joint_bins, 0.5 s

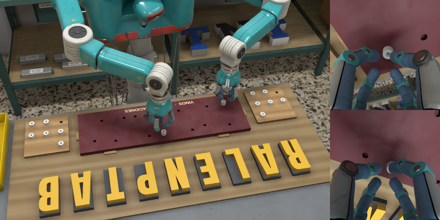R joints 85 21 -77 58 88 -85 -9, 549 -62 75, 0 -2 -100, 46 89 -2, 20, tips 0 -15 121, 16 0 121, 0 18 122, -17 0 122. L joints 73 51 -72 97 -95 85 -12, 478 210 72, 0 1 -100, 30 -95 0, 24, tips 0 18 122, 19 0 123, 0 -19 123, -19 0 123. Torso joints 471. Base. Camera 1440 -298 1115, -66 19 -73, 28 96 0

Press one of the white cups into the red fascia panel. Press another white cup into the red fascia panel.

111 201 131 213 129 129 139 52 128 127 129 130 128 128 128 129 129 127 128 129 123 155 134 120 136 128 93 53 128 128 128 128 128 128 128 128 128 128 128 128 126 128 128 128
